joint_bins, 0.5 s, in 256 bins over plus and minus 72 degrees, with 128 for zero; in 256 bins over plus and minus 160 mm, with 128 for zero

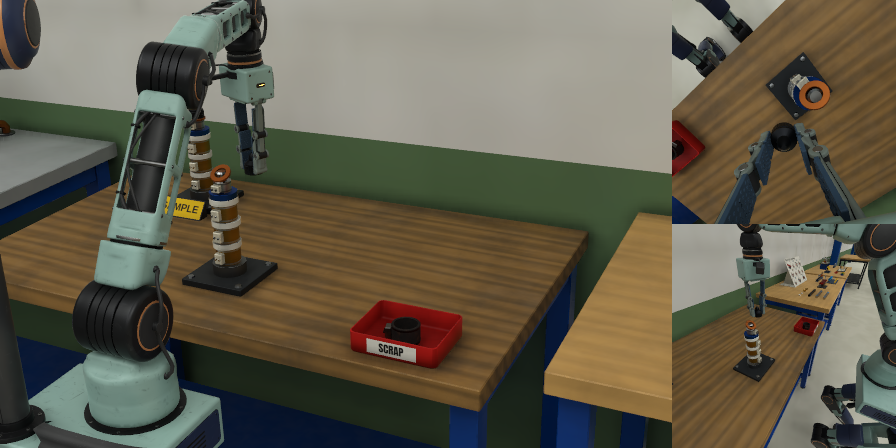R joints 1 27 18 65 -8 90 -138, 560 94 254, 0 -1 -100, 44 90 -1, 33. Torso joints 218. Base. Camera -905 -821 818, 82 42 -38, 44 -90 -4

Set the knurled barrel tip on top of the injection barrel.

122 130 135 123 125 132 111 46 128 128 128 128
